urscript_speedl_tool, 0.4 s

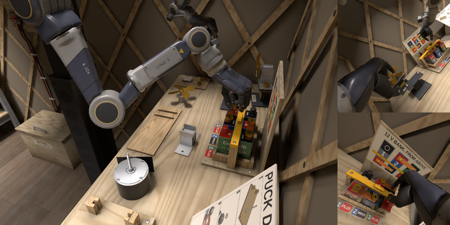R 188 387 566, 6 100 -3, 92 -7 -39, 7, tips 15 31 124, 16 63 125, 6 43 71, -10 40 66, -22 40 59. L 168 314 981, 36 85 -38, -59 52 61, 31, tips 15 -15 125, 15 -78 125, 6 -43 74, -10 -41 66, -22 -39 59. Base. Camera 574, -3 57 82, 100 5 0

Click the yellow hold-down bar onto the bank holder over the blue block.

speedl(in_tool([-0.168, -0.082, -0.117, -0.28, 0.01, -0.04]), a=5) # right
rq_move(236) # right
set_thumb([0.000, 0.000, 0.000]) # right
set_index([0.000, 0.000, 0.000]) # right
set_middle([0.001, 0.001, 0.007]) # right
set_ring([0.000, 0.000, 0.000]) # right
set_little([0.000, -0.003, 0.002]) # right
speedl(in_tool([0.001, 0.000, -0.001, 0.00, 0.00, 0.00]), a=5) # left
rq_move(174) # left
set_thumb([0.000, 0.000, 0.000]) # left
set_index([0.000, 0.000, 0.000]) # left
set_middle([0.000, 0.000, 0.000]) # left
set_ring([0.000, 0.000, 0.000]) # left
set_little([0.000, 0.000, 0.000]) # left
set_base([0.000, 0.000, 0.000])
